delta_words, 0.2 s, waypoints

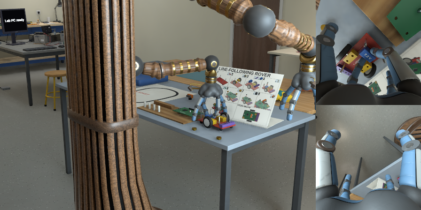R 627 500 1664, 0 100 0, -64 0 77, 195, tips 0 -110 179, 109 0 179, 0 109 179, -109 0 179. L 277 637 2084, 0 100 0, -59 0 81, 26, tips 0 22 182, 115 0 177, 0 -24 180, -115 0 177. Base. Camera 1467, 0 27 96, 100 1 0

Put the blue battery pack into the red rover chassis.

R right 0 tipaway 0 L right 1 near 1 tipaway 0 open 5t500503499i501500499m500497500r499500500 B500500500
